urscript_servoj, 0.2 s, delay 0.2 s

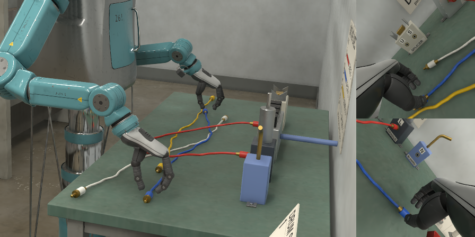R joints -18 36 17 105 39 -52 -11, 367 -462 38, 5 -12 -99, 100 8 4, 27, tips 15 26 124, 21 68 126, 4 67 125. L joints -16 15 -6 124 -13 -72 28, 346 294 37, 0 13 -99, -96 -27 -4, 27, tips 15 -26 124, 21 -68 126, 4 -68 126. Torso joints 437. Base. Camera 703 -1625 567, -23 93 -29, 97 25 6
servoj([-0.3128, 0.6257, 0.2943, 1.8399, 0.6735, -0.9105, -0.1875]) # right
rq_move(183) # right
set_thumb([0.015, 0.026, 0.124]) # right
set_index([0.021, 0.068, 0.126]) # right
set_middle([0.004, 0.067, 0.125]) # right
servoj([-0.2800, 0.2554, -0.1064, 2.1676, -0.2193, -1.2530, 0.4861]) # left
rq_move(183) # left
set_thumb([0.015, -0.026, 0.124]) # left
set_index([0.021, -0.068, 0.126]) # left
set_middle([0.004, -0.068, 0.126]) # left
set_torso([0.437])
set_base([0.000, 0.000, 0.0000])

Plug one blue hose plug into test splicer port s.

servoj([-0.3283, 0.6125, 0.2940, 1.8451, 0.6618, -0.8979, -0.1868]) # right
rq_move(182) # right
set_thumb([0.016, 0.026, 0.124]) # right
servoj([-0.3198, 0.2444, -0.1129, 2.1188, -0.2526, -1.1717, 0.5151]) # left
set_thumb([0.016, -0.026, 0.125]) # left
